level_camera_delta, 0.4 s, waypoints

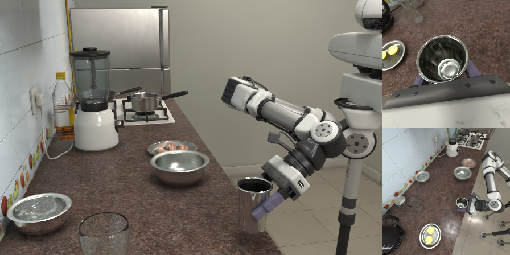R 131 401 748, -76 62 -18, -23 1 97, 67. Camera 492, 0 28 96, 100 0 0

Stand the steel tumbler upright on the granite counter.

R513530496500500500490
